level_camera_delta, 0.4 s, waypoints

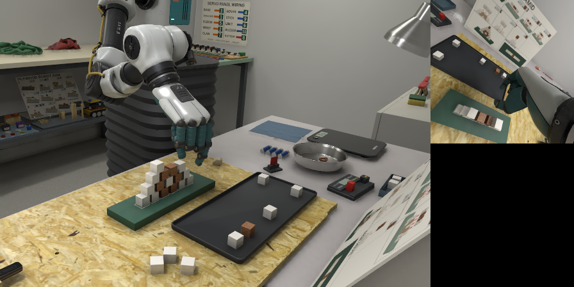R -32 268 647, 0 100 0, 78 0 -62, 15, tips 15 26 125, 16 68 126, 6 44 73, -10 41 65, -22 39 60. Base. Camera 399, 2 35 94, 100 -6 0

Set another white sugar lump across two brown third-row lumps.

R651552484500506500499t500500500i500500500m500500501r500500499l500500499 B500500500
